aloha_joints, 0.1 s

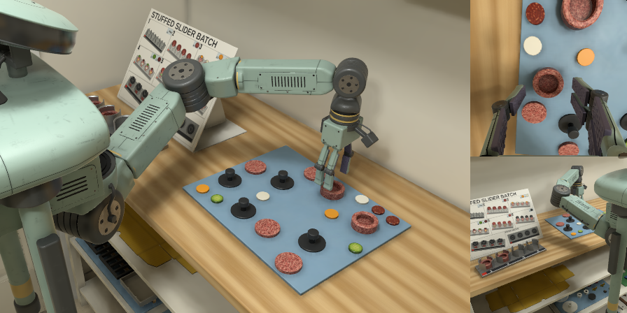R joints -26 111 86 79 70 98 28, 770 -162 66, 0 0 -100, -99 -11 0, 72. Torso joints 585. Base. Camera -61 -776 757, 54 64 -54, 77 -64 2
[-0.445, 1.931, 1.500, 1.386, 1.226, 1.707, 0.488, 0.60, 0.585, 0.000, 0.000, 0.000]

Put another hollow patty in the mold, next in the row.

[-0.451, 1.927, 1.501, 1.397, 1.230, 1.698, 0.485, 0.60, 0.585, 0.000, 0.000, 0.000]
